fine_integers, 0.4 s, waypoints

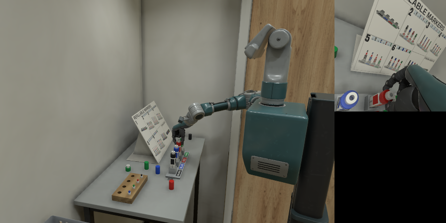R 521 -294 114, -1 0 -100, 97 -26 -1, 7, tips 5 31 125, 26 60 126, 6 45 70, -10 42 61, -22 41 55. Base. Camera 1 799 617, 46 -85 -26, -88 -48 1
52117,-29357,11426,-24936,-19093,130,655,519,3069,12531,2580,5950,12645,647,4498,6976,-1017,4150,6134,-2222,4104,5506,0,0,0

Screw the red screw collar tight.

52080,-29291,11400,-24928,-19090,146,0,1957,4559,11985,1883,4500,11946,647,4489,6887,-1020,4149,6145,-2198,4105,5511,-6,5,1
